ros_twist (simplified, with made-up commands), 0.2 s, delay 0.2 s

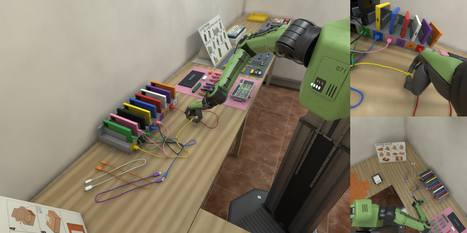R 274 -471 26, 20 6 -98, 29 -96 0, 1, tips 18 36 105, 19 60 107, 6 45 61, -10 43 55. Base. Camera 750 294 789, -34 -70 -63, -89 46 -2

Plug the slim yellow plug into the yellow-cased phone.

twist: {linear: {x: 0.000, y: 0.000, z: 0.000}, angular: {x: 0.00, y: 0.00, z: 0.00}}
gripper: {position: 0.000}
thumb: {thumb_x: 0.000, thumb_y: 0.000, thumb_z: 0.000}
index: {index_x: 0.000, index_y: 0.000, index_z: 0.000}
middle: {middle_x: 0.000, middle_y: 0.000, middle_z: 0.000}
ring: {ring_x: 0.000, ring_y: 0.000, ring_z: 0.000}
cmd_vel: {linear: {x: 0.000, y: 0.000}, angular: {z: 0.00}}
